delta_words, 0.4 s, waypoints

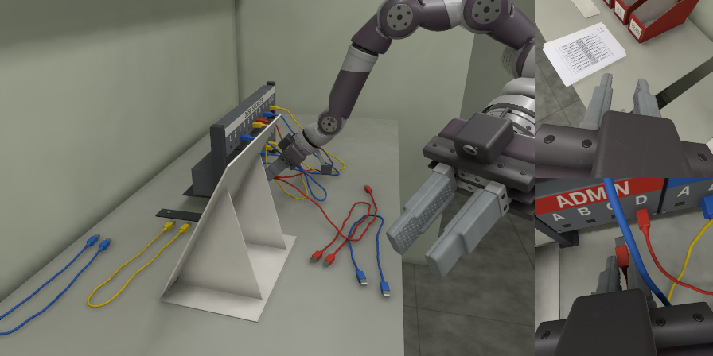R 2 464 1052, -68 70 19, 26 -1 96, 14. L 125 199 300, -70 53 -48, -56 1 83, 29. Base. Camera 563, 0 41 91, 100 1 0

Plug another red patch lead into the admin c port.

R left 12 down 9 away 8 ccw 1 close 14 L right 0 tipaway 0 B500500500
